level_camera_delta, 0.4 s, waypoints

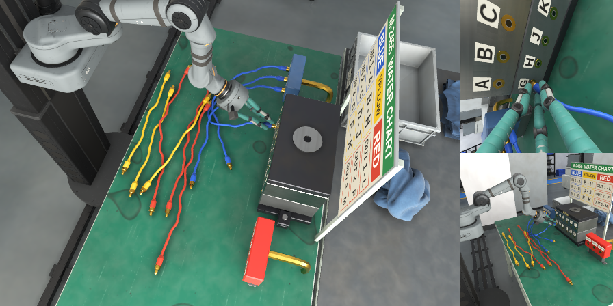R 191 1008 676, 78 59 -20, -50 41 -76, 21. Base. Camera 1081, 5 88 48, 100 -6 0

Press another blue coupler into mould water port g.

R518498496499499498489 B500500500
